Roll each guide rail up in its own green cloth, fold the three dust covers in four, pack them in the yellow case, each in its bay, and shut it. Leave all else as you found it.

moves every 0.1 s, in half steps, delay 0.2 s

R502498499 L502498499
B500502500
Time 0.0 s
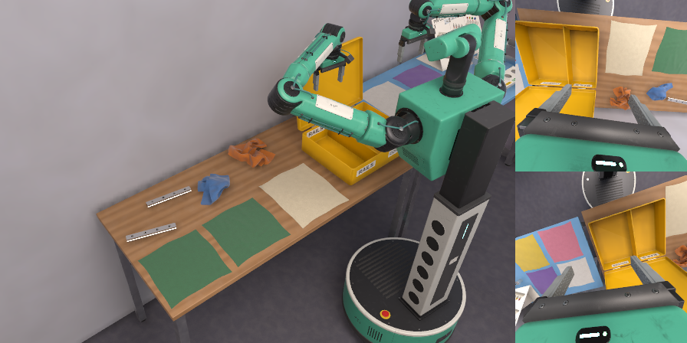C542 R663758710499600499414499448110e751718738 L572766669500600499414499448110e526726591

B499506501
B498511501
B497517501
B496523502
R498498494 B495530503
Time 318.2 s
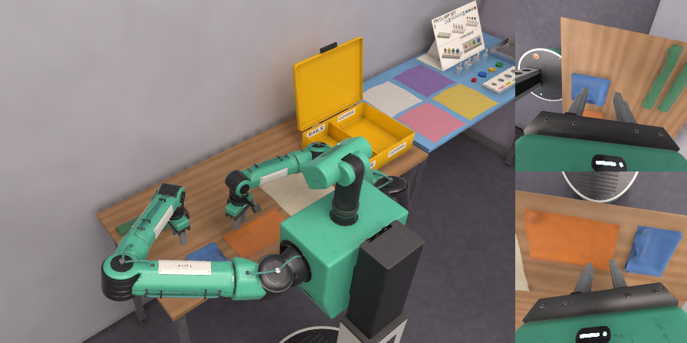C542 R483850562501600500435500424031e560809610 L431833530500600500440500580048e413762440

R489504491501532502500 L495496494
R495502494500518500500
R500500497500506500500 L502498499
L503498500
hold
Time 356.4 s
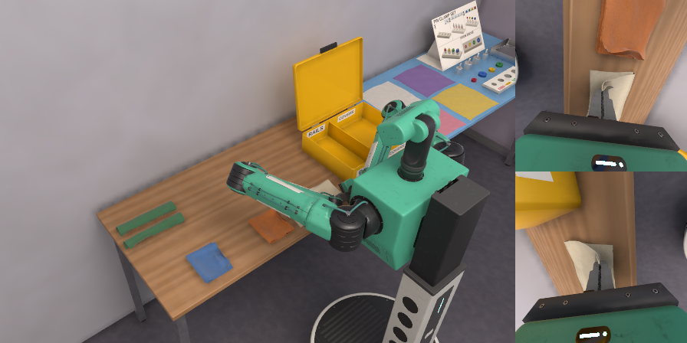C542 R585873620462577551546564439003e648801668 L548874592462577551454436562002e489787557

R499498498493500495505 L498500501495500494508
R503500497492500494500 L503500497492500494500
R505502496491500492507 L506502495491500492509
R505502493485500489500 L506500492488500489500
R505500490482500486507 L505498490482500486507
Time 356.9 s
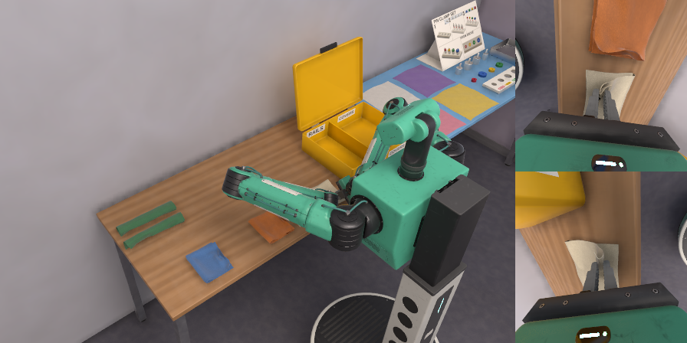C542 R585873621466582547549558435017e649799669 L547874593466582546451443566017e486787552

R508496488481500485500e511476506 L506498489480500486500
R509496486480500486505e512476505 L511496488480500486505
R511496485481500487500 L511496485482500486500
R512496484482500486505 L512496484482500486505
R512496484482500486500 L514496482482500486500
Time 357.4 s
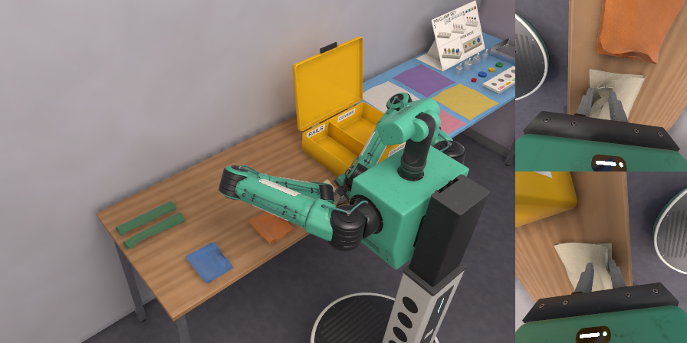C542 R587873618477592531555538426029e653794670 L549874591477593530444462574029e483782548

R514494482482500486500 L514494482482500486500
R512488484486500491500 L511488485486500491500
R511482485491500492500 L509482486491500492500
R511476488493500492500 L509474486492500494500
R508472488493500495500 L509470486493500495500
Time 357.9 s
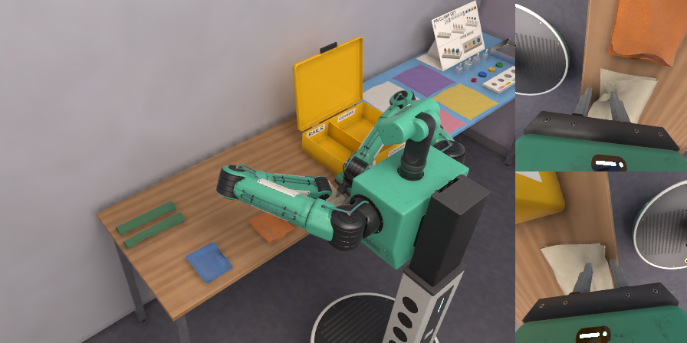C542 R590870614488598517559521422034e655791671 L552872587488598517441479578034e481779546

R506480492 L506480489e500484497
L502494496e500488500
Le500498500
hold
R499496498 L497494497500500500503
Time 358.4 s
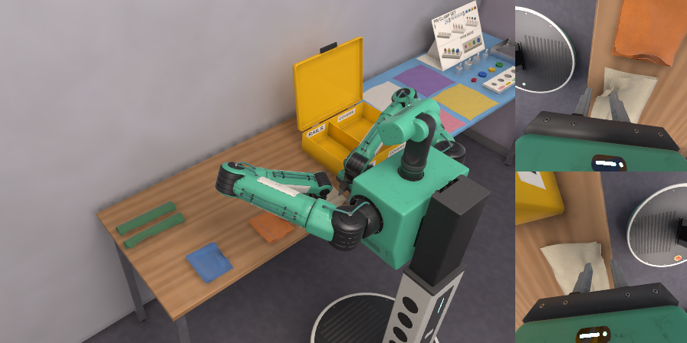C542 R591866612490598514559518421034e656789671 L554868585490598514441483579034e481776545

R491476505499506498500 L473474494499500498500
R484454512496514498500 L450454491497500497500
R479448513493518498500 L441446488496500495500
R478450511493516498500e498468501 L441446488495500497505
R477454510496516498500 L444450491496500498500
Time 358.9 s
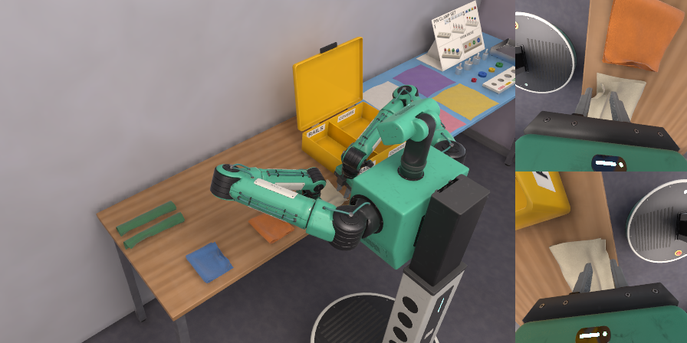C542 R588858614492599512552514416034e656784671 L544859583492599512440486579034e476769533

R477462507496516498497 L447456491496500498500
R477472507493518498500 L447462491495500497500
R474478504494518500500 L450466491495500497500
R474486501496522498500 L452472491496500498500
R473490497496528498500 L455476492497500500504
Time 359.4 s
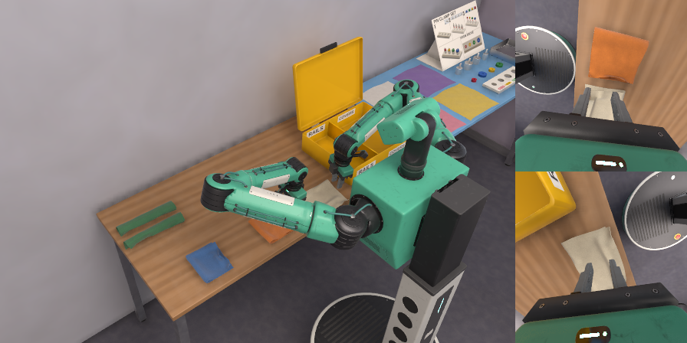C542 R581849617495600507538509408031e654779671 L529848581495600507440491580039e472762514

R471494494497530500500 L455478492497500497500
R466494492497530500500 L457480493497500497500e499496463
R464494489497530500500e464498492 L458482495497500500500e500492470
R464494486497530500500 L461482495497500500503
R463494485497530500500 L461484492496500498500
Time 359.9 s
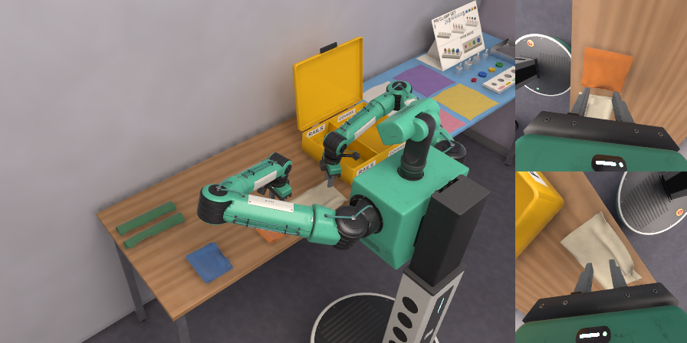C542 R572847615498600505511505401031e645779669 L516842579497600504440495580043e471761501

R460496482496528498500 L461486492
R459496483494528500500 L462486493497500500500
R460496482496530501500 L464486492496500498504
R464498484497530500500 L467488489
R464498484497530500500 L467488489499500498500
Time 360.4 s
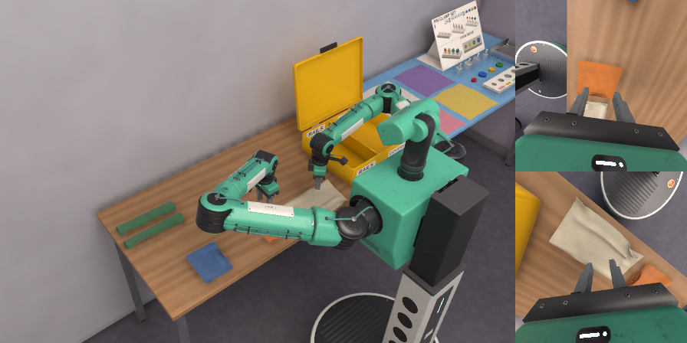C542 R559846610500600501479501402031e633780666 L504839577500600501440499580050e470761494

R466498482498530501500e466502485 L467486489
R467500484500532500500e464498484 L465486488e503494479
R468502485500530500500 L467488487e503494482
R468504485501530502500 L470488487
R467508484501532502500 L470490487
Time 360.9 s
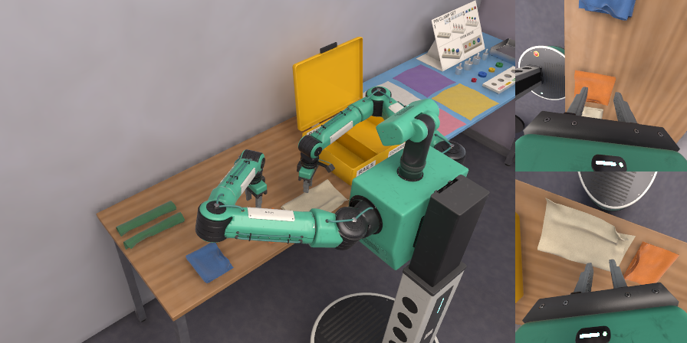C542 R550847606501600500454500411031e623781662 L495836574500600500440500580050e471761486

R469508482498532501500 L468488485
R469510482498530501500 L468488485
R469510482501530502500 L470490487
R469510480501532502500 L470490484
R471510483500528500500 L473490484
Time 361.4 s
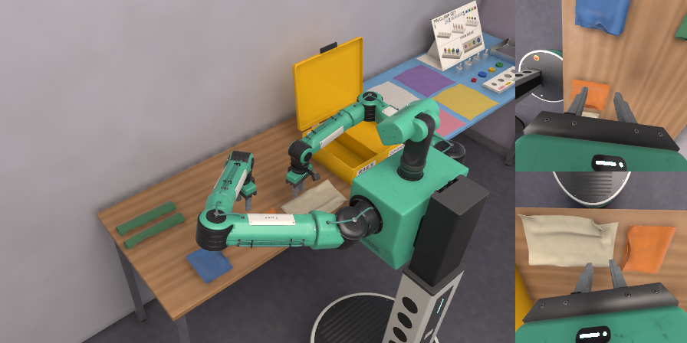C542 R540850602501600500429501429031e614784656 L486834570501600500440500580050e471763479

R484506490500516500500 L485494489
R497502497500506503500
hold
hold
hold
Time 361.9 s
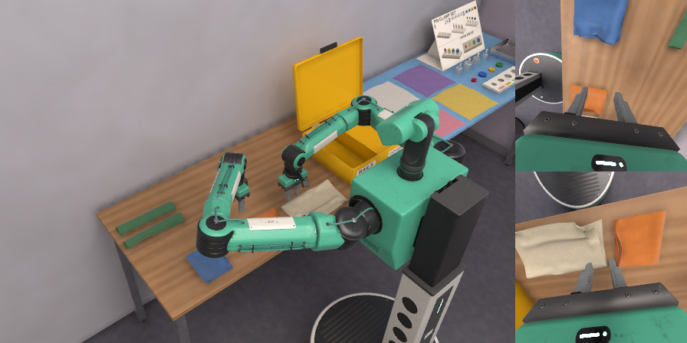C542 R536851599500600500420500440031e610785654 L482833568500600500440500580050e472764476

hold
hold
L506496500
hold
hold
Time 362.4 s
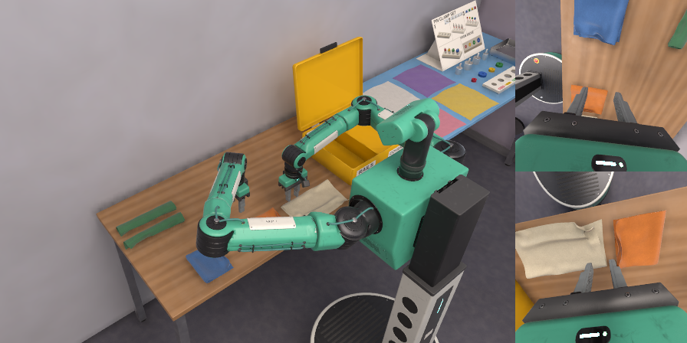C542 R536851599500600500420500440031e610785654 L482833568500600500440500580050e472764476

hold
R511512504500500500494e505502503
R518528508500500500489
R522534510
R522532507500500500495
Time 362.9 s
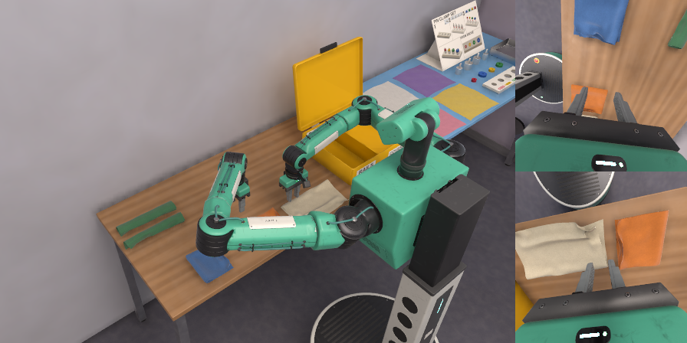C542 R537854600500600500420500440020e611786654 L482832568500600500440500580050e472763476

R518530503
R517530498500500500495
R516528497
R516530494
R515530490
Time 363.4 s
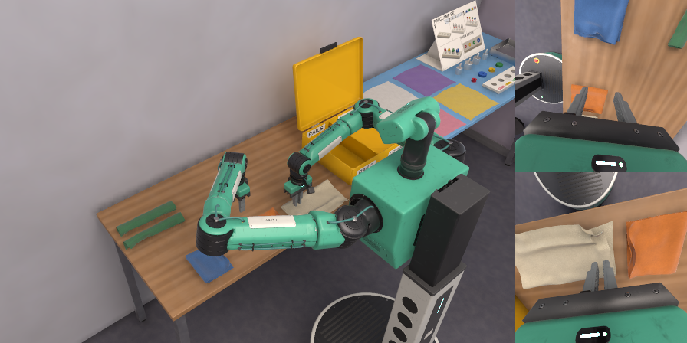C542 R542864601500600500420500440010e614792656 L482832568500600500440500580050e472763476

R517530483e493514495
R519526476
R520520474
R517512477
R517508480
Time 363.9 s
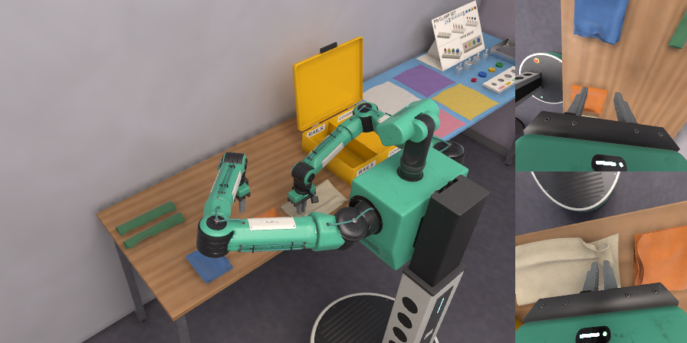C542 R546872596500600500420500440010e614796655 L482832568500600500440500580050e472765476

R513504481
R510502481
R510502481 L502498499
R511502479
R511502479
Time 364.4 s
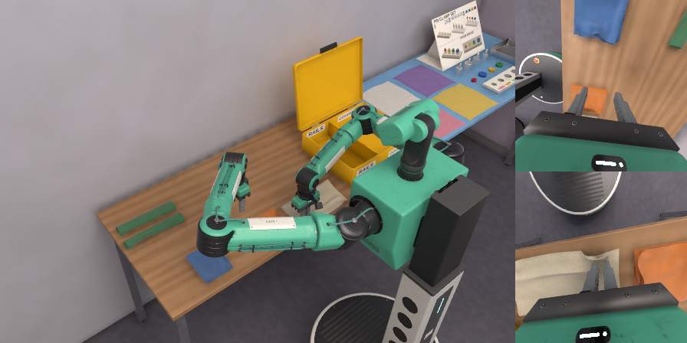C542 R549874590500600500420500440010e612798654 L482832568500600500440500580050e472765476

R511502479
R509502476
R507502478
R505502488
R503500497
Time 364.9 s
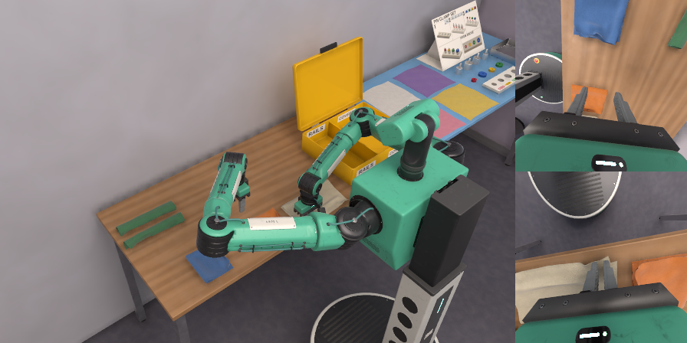C542 R551875584500600500420500440010e610799652 L482832568500600500440500580050e472765476

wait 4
R503498500
hold
hold
R500474497500500500505e494480500
R499452496500500500508
R496456498
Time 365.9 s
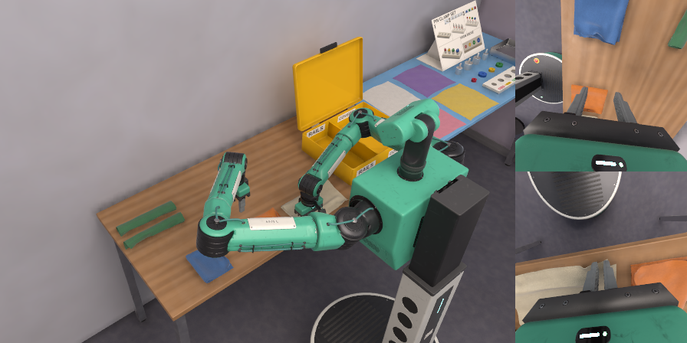C542 R551873584500600500420500440015e610798652 L482832568500600500440500580050e472765476

R491468505502500499504
R485474513
R480476520503500497504
R477480528
R472484535502500499504
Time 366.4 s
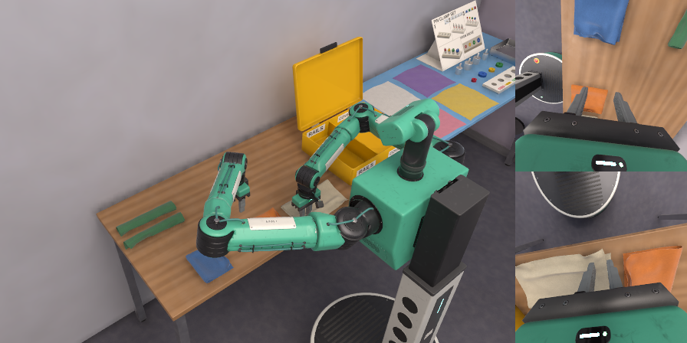C542 R547863587502600501420502440026e608792652 L482832568500600500440500580050e472765476

R467488545503500497500
R466492546503500497500
R477496528
hold
R503498500
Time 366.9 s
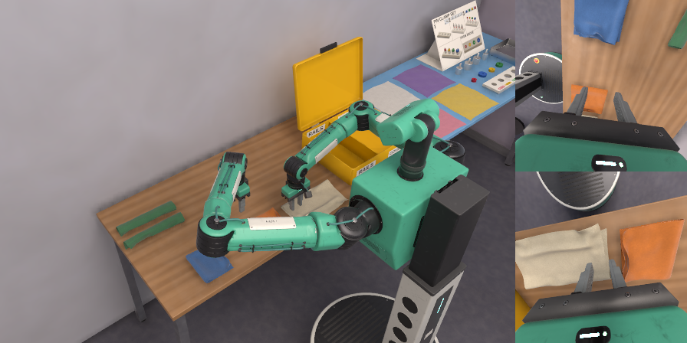C542 R538861597504600503420505440030e608790652 L482833568500600500440500580050e472765476

hold
R503500500
R502512499e497504497
R502524499e497510497
R503530500e496514495
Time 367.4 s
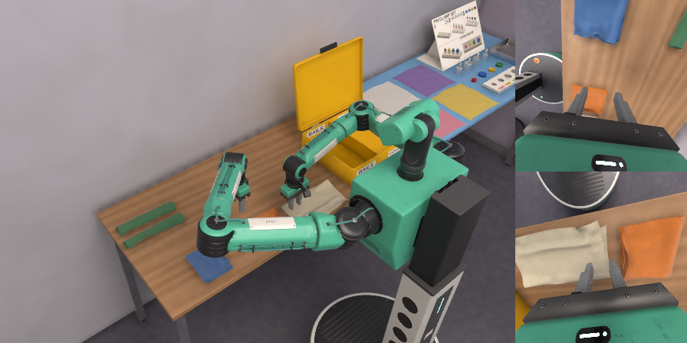C542 R538862597504600503420505440030e608791652 L482832568500600500440500580050e472764476

R503530500
R502528499
R503530500
R503530500
R503528500
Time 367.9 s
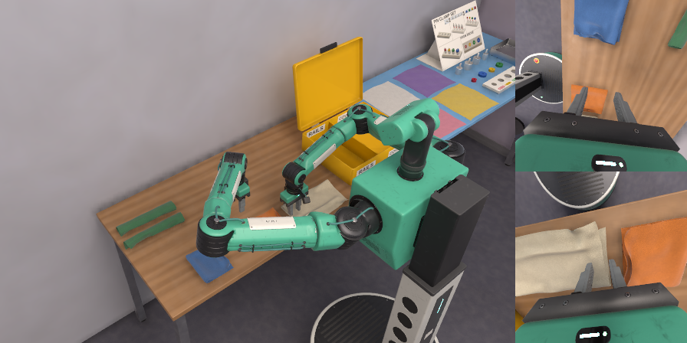C542 R538871597504600503420505440030e607795651 L482832568500600500440500580050e472764476

R502516499
R502502499500500500500
hold
hold
R503498500
R503500500
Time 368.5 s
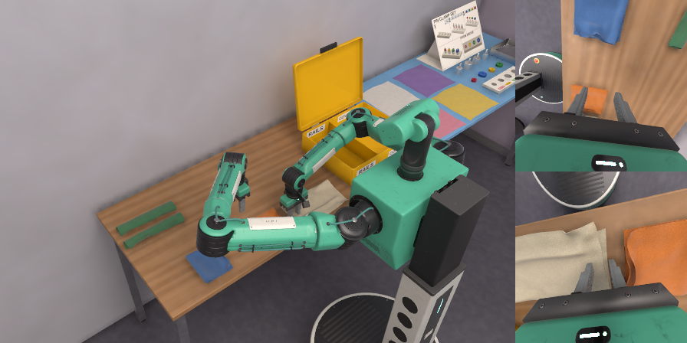C542 R538875597504600503420505440030e607798650 L482832568500600500440500580050e472764476

R503502500
R503504500
R503504500
R503504500
R503504500
R503504500
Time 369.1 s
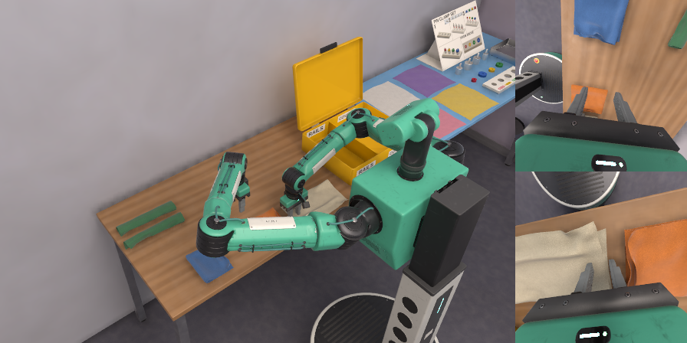C542 R538876597504600503420505440030e607798650 L482832568500600500440500580050e472764476

R503506500500500500493
R504504502
R507504502500500500495
R507504502
R507504502500500500494
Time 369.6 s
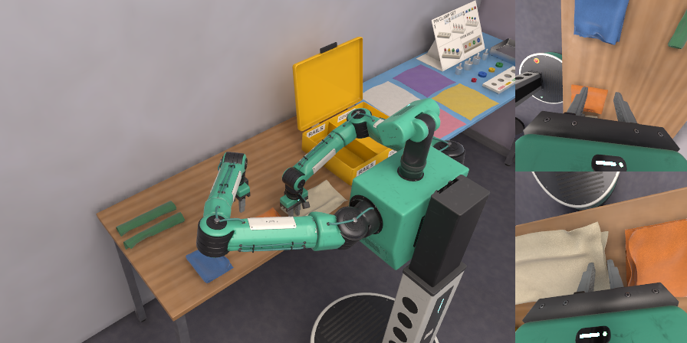C542 R539876597504600503420505440020e607798650 L482832568500600500440500580050e472764476

R508504503
R508504503500500500495
R508504503
R507504502500500500497
R507504502
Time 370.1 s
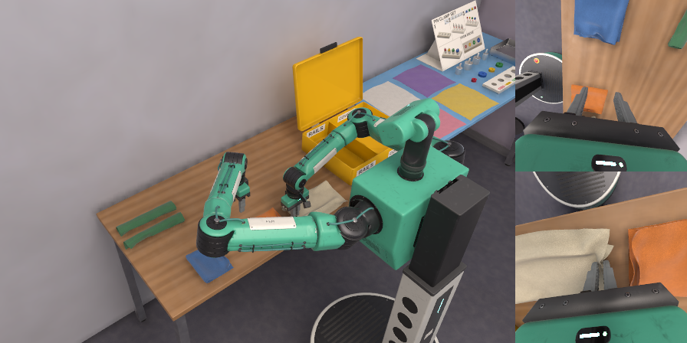C542 R539876598504600503420505440009e608798651 L482832568500600500440500580050e472764476

R507504502
R508504503
R508504503
hold
hold
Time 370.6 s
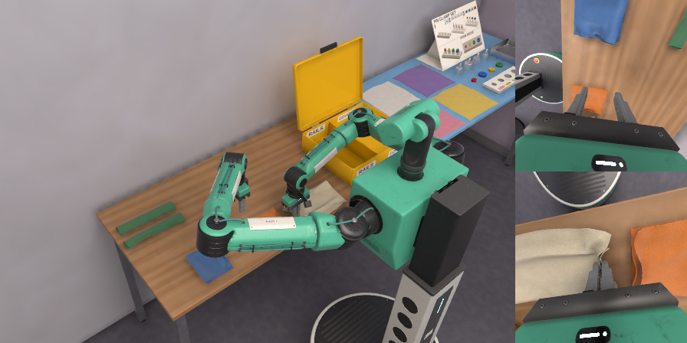C542 R540876599504600503420505440004e609798652 L482832568500600500440500580050e472764476

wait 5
R506492500
R503480500
R499474498
R497474497
R498476494
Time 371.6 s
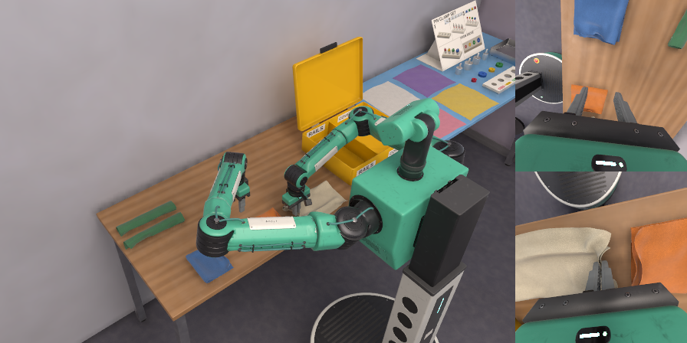C542 R540873599504600503420505440004e609797652 L482832568500600500440500580050e472764476

R493478492
R487480488502500499500
R484482485
R483484483
R481486485502500499500
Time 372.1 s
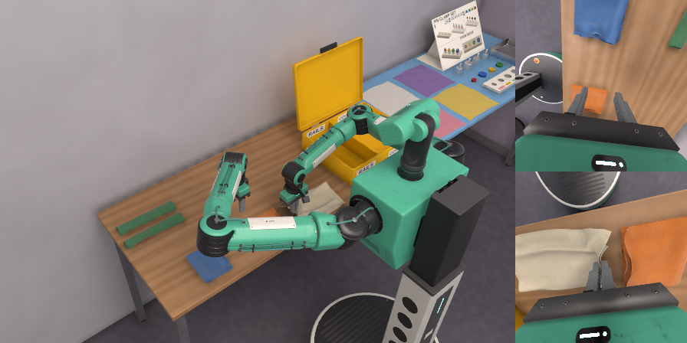C542 R536867596505600504420507440004e606794650 L482832568500600500440500580050e472764476

R481488485
R483490483
R484492485
R481492485
R481494485e477494480
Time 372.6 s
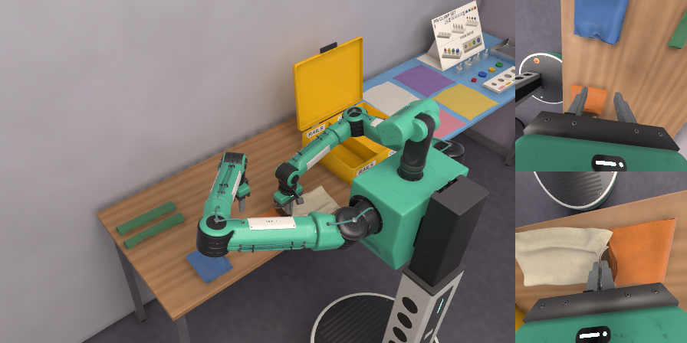C542 R531865592506600505420508440004e600793645 L482832568500600500440500580050e472764476

R483496483 Le501492507
R491496489
R500498497
hold
hold
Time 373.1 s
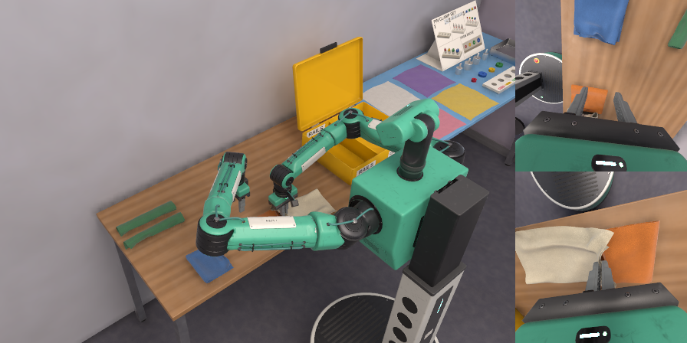C542 R527864589506600505420507440004e596792642 L482832568500600500440500580050e472763476

R510488505495498507500
R518480511491498511500
R523476514489498512500
R523478514489498512500
R522482516489498512500
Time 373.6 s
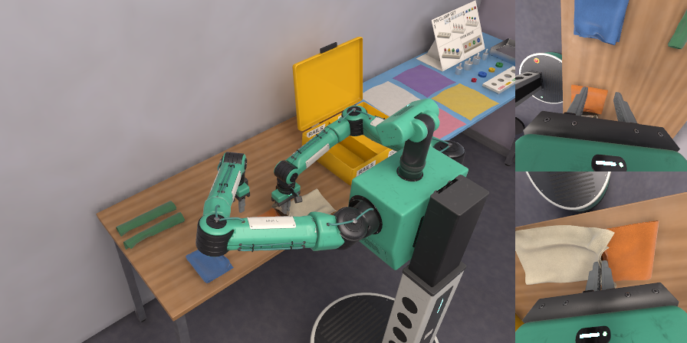C542 R531860591498600498421497439004e603792648 L482832568500600500440500580050e472763476

R523484514489498512500
R523486514491498514500
R525488516491498514500
R525492516491498511500
R527494516492498509500
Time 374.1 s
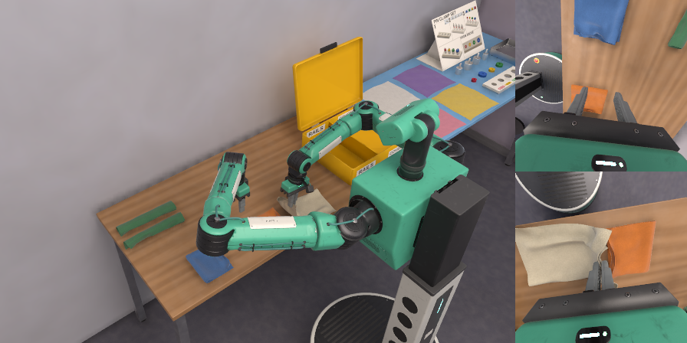C542 R536857595487599490423483438004e616793657 L482832568501600500440500580050e472763476

R527494516492498509500
R529494517491498508495
R529496517491498508500
R529496517492496509500
R529496517491496511500
